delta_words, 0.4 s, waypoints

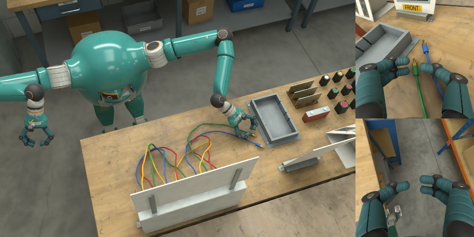R -571 1291 612, -13 82 -56, -98 -18 -4, 18, tips 0 -18 129, 12 17 131, -12 17 130. L 354 1454 759, 71 58 -40, -61 24 -76, 18, tips 0 18 129, 12 -17 131, -12 -17 130. Base. Camera 2390, 0 87 50, 100 0 0

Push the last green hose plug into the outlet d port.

R open 1t500500500i500500500m500500500 L right 2 down 18 away 3 tipnear 2 ccw 5 tipleft 1 open 3t500502500i500498500m500498500 B500500500
